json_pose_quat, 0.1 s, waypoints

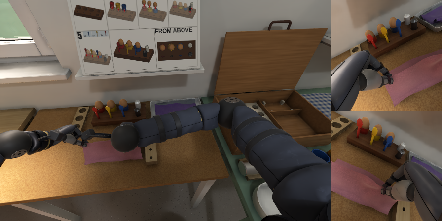R 474 80 105, 4 20 -98, 99 -16 1, 0, tips 15 45 125, 16 58 127, 7 45 63, -10 43 56, -22 41 51. L 500 241 103, -4 -31 -95, -99 16 -1, 0, tips 16 -44 125, 17 -57 127, 6 -45 63, -10 -43 56, -22 -42 51. Base. Head -12 46. Camera 129 -16 616, 68 -14 -72, -21 -98 0
{"right": {"position": [0.474, 0.080, 0.105], "rotation": [0.063, -0.757, -0.645, -0.083], "gripper": 0.000, "thumb": [0.015, 0.045, 0.125], "index": [0.016, 0.058, 0.127], "middle": [0.007, 0.045, 0.063], "ring": [-0.010, 0.043, 0.056], "little": [-0.022, 0.041, 0.051]}, "left": {"position": [0.500, 0.241, 0.103], "rotation": [0.115, 0.638, -0.754, 0.105], "gripper": 0.000, "thumb": [0.016, -0.044, 0.125], "index": [0.017, -0.057, 0.127], "middle": [0.006, -0.045, 0.063], "ring": [-0.010, -0.043, 0.056], "little": [-0.022, -0.042, 0.051]}, "base": [0.000, 0.000, 0.000], "head": [-0.208, 0.802]}

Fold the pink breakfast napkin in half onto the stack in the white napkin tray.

{"right": {"position": [0.475, 0.078, 0.119], "rotation": [0.081, -0.759, -0.643, -0.069], "thumb": [0.018, 0.069, 0.115], "index": [0.021, 0.032, 0.116], "middle": [0.007, 0.044, 0.063], "ring": [-0.010, 0.042, 0.056], "little": [-0.021, 0.041, 0.051]}, "left": {"position": [0.501, 0.239, 0.118], "rotation": [0.118, 0.641, -0.754, 0.087], "gripper": 0.002, "thumb": [0.018, -0.070, 0.115], "index": [0.020, -0.030, 0.115], "little": [-0.021, -0.042, 0.051]}, "base": [0.000, 0.000, 0.001], "head": [-0.202, 0.802]}
